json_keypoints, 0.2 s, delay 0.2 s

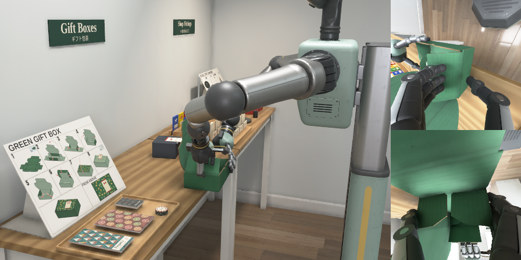R 462 -99 816, 7 71 -70, -100 9 -1, 126, tips 0 -84 140, 23 64 146, 0 69 148, -23 69 148. L 442 115 876, 9 -60 -79, -4 79 -61, 40, tips 0 30 144, 23 -27 145, 0 -28 146, -23 -30 146. Base. Camera -15 1545 1408, 32 -91 -25, -94 -33 2
{"right": {"points": [453.8, -183.7, 900.7, 534.9, -105.4, 816.9, 389.4, -92.3, 815.7], "thumb": [0.0, -84.2, 140.4], "index": [23.0, 64.2, 146.2], "middle": [0.0, 69.5, 148.1], "ring": [-23.0, 69.5, 147.7]}, "left": {"points": [431.1, 187.2, 971.3, 440.7, 138.6, 858.1, 443.2, 91.3, 894.2], "thumb": [0.0, 29.5, 144.3], "index": [23.0, -26.8, 145.2], "middle": [0.0, -27.7, 145.8], "ring": [-23.0, -29.8, 146.1]}, "base": [0.0, 0.0, 0.000]}

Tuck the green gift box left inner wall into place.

{"right": {"points": [454.2, -182.7, 900.5, 532.6, -104.3, 816.3, 392.0, -91.2, 816.0], "thumb": [0.0, -69.1, 147.3], "index": [23.0, 50.1, 148.2], "middle": [0.0, 66.5, 149.3], "ring": [-23.0, 65.3, 149.1]}, "left": {"points": [432.6, 170.1, 954.2, 441.4, 120.2, 841.1, 443.9, 71.9, 879.4], "thumb": [0.0, 30.5, 144.7], "index": [23.0, -29.5, 146.9], "middle": [0.0, -29.1, 146.7], "ring": [-23.0, -28.9, 146.7]}, "base": [0.0, -0.1, 0.000]}
